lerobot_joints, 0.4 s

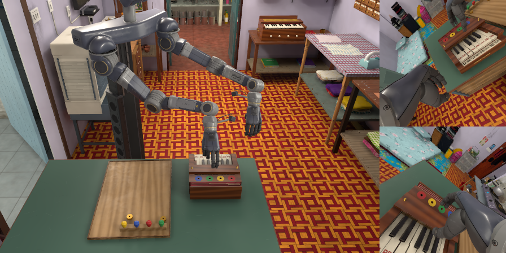R joints -34 52 28 46 -56 -76 65, 651 -82 970, 3 -2 -100, 68 -73 3, 63, tips 15 7 125, 24 85 126, 6 85 125, -10 41 58, -22 41 53. L joints 26 66 -62 40 78 -69 -45, 647 199 982, -13 4 -99, -64 76 12, 20, tips 15 -29 124, 21 -64 125, 4 -64 126, -12 -65 122, -28 -67 109. Torso joints 709. Base. Camera 1282 -954 1890, -55 62 -56, 75 67 0
{"right_j1.pos": -34.2, "right_j2.pos": 52.4, "right_j3.pos": 27.6, "right_j4.pos": 46.1, "right_j5.pos": -55.9, "right_j6.pos": -76.0, "right_j7.pos": 64.7, "right_grip.pos": 65, "right_thumb_x.pos": 15.2, "right_thumb_y.pos": 7.1, "right_thumb_z.pos": 124.6, "right_index_x.pos": 23.8, "right_index_y.pos": 84.7, "right_index_z.pos": 125.5, "right_middle_x.pos": 6.5, "right_middle_y.pos": 84.9, "right_middle_z.pos": 125.4, "right_ring_x.pos": -10.2, "right_ring_y.pos": 41.4, "right_ring_z.pos": 58.3, "right_little_x.pos": -21.9, "right_little_y.pos": 41.3, "right_little_z.pos": 53.3, "left_j1.pos": 26.4, "left_j2.pos": 66.3, "left_j3.pos": -62.4, "left_j4.pos": 40.4, "left_j5.pos": 78.0, "left_j6.pos": -68.5, "left_j7.pos": -44.7, "left_grip.pos": 21, "left_thumb_x.pos": 14.8, "left_thumb_y.pos": -29.1, "left_thumb_z.pos": 124.4, "left_index_x.pos": 20.9, "left_index_y.pos": -64.1, "left_index_z.pos": 125.0, "left_middle_x.pos": 4.1, "left_middle_y.pos": -64.3, "left_middle_z.pos": 125.5, "left_ring_x.pos": -12.4, "left_ring_y.pos": -64.9, "left_ring_z.pos": 121.7, "left_little_x.pos": -27.6, "left_little_y.pos": -67.3, "left_little_z.pos": 109.4, "t1.pos": 708.8, "forward.pos": 0.0, "left.pos": 0.0, "turn_left.pos": 0.0}

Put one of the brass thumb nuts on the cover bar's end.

{"right_j1.pos": -39.0, "right_j2.pos": 40.7, "right_j3.pos": 29.1, "right_j4.pos": 70.7, "right_j5.pos": -44.1, "right_j6.pos": -76.9, "right_j7.pos": 40.6, "right_grip.pos": 68, "right_thumb_x.pos": 15.2, "right_thumb_y.pos": 6.6, "right_thumb_z.pos": 124.5, "right_index_x.pos": 23.7, "right_index_y.pos": 86.0, "right_index_z.pos": 125.5, "right_middle_x.pos": 6.4, "right_middle_y.pos": 86.3, "right_middle_z.pos": 125.4, "right_ring_x.pos": -10.2, "right_ring_y.pos": 41.2, "right_ring_z.pos": 63.0, "right_little_x.pos": -20.9, "right_little_y.pos": 39.3, "right_little_z.pos": 58.3, "left_j1.pos": 26.3, "left_j2.pos": 66.3, "left_j3.pos": -62.4, "left_j4.pos": 40.2, "left_j5.pos": 78.0, "left_j6.pos": -68.4, "left_j7.pos": -44.8, "left_grip.pos": 21, "left_thumb_x.pos": 14.6, "left_thumb_y.pos": -29.7, "left_thumb_z.pos": 124.8, "left_index_x.pos": 20.9, "left_index_y.pos": -64.3, "left_index_z.pos": 125.1, "left_middle_x.pos": 4.2, "left_middle_y.pos": -65.0, "left_middle_z.pos": 124.9, "left_ring_x.pos": -12.4, "left_ring_y.pos": -64.9, "left_ring_z.pos": 121.7, "left_little_x.pos": -27.6, "left_little_y.pos": -67.4, "left_little_z.pos": 109.4, "t1.pos": 708.8, "forward.pos": 0.0, "left.pos": 0.2, "turn_left.pos": 0.0}
